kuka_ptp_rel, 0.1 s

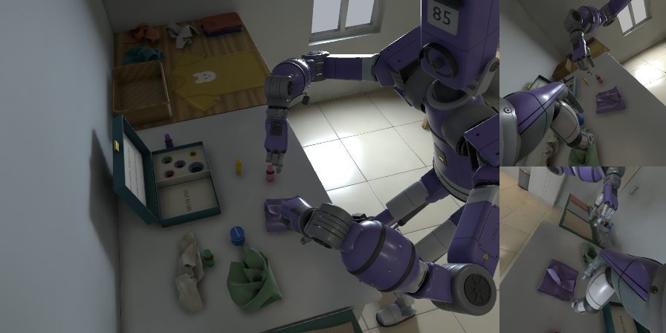R joints 91 53 -52 111 88 -72 -19, 492 -130 156, 3 -1 -100, 36 93 1, 27, tips 15 18 124, 15 76 125, 7 44 74, -10 40 66. L joints 92 44 -42 94 97 -83 -38, 532 137 195, 3 -11 -99, -19 97 -11, 29, tips 15 -16 125, 15 -77 125, 6 -44 75, -10 -40 66. Torso joints 371. Base. Camera 745 625 971, -14 -68 -72, -97 26 -5

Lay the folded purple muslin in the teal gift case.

R: PTP_REL {A1 -0.68, A2 -1.62, A3 -1.21, A4 0.88, A5 -3.70, A6 1.32, A7 0.18}
R: GRIP(26.7)
L: PTP_REL {A1 -0.94, A2 1.13, A3 1.17, A4 -0.19, A5 0.73, A6 0.74, A7 -0.64}
L: GRIP(29.5)
